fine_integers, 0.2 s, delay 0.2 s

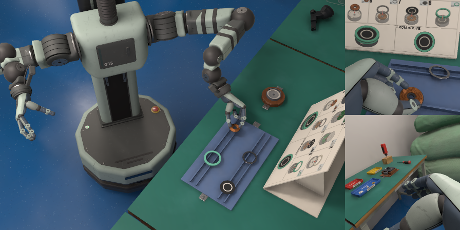R 437 -302 999, 63 63 -45, 72 -69 5, 81, tips 13 -10 103, 18 89 104, 3 90 105, -11 90 102. L 517 333 829, 70 -30 -64, -39 -92 1, 13, tips 13 -21 105, 13 -57 105, 6 -37 57, -8 -35 50. Base. Camera 1316 -151 2089, -58 18 -80, 31 95 -1
43660,-30250,99940,-21898,-9712,-13817,8060,1253,-1033,10330,1775,8898,10428,330,8962,10528,-1055,8989,10218,51693,33328,82874,26468,-5272,12301,1286,1282,-2146,10471,1261,-5671,10544,551,-3713,5650,-841,-3483,5017,0,0,0

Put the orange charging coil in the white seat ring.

43617,-30221,99963,-21895,-9718,-13831,8060,1251,-1033,10330,1776,8897,10428,329,8961,10529,-1056,8988,10219,48377,39805,84372,26849,-4437,12467,0,1299,-2635,10364,1313,-5156,10439,549,-3729,5662,-839,-3485,5008,-5,13,2
